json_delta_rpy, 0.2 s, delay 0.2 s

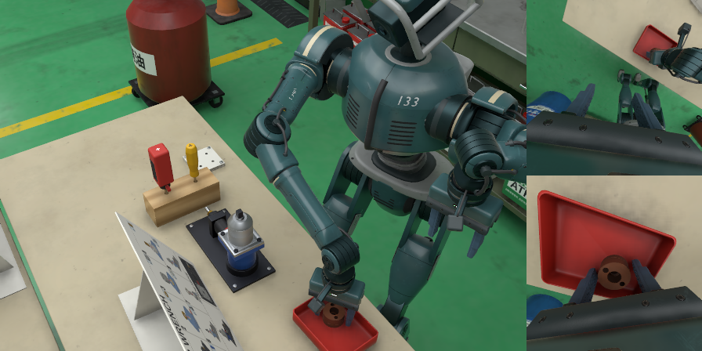R 434 118 21, -1 0 -100, 28 -96 0, 62. L 367 302 351, -4 0 -100, -1 -100 0, 66. Base. Camera 1122 495 1163, -56 -47 -68, -64 77 -1

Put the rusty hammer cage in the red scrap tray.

{"right": {"position": {"x": -0.8, "y": -1.8, "z": 29.9}}}
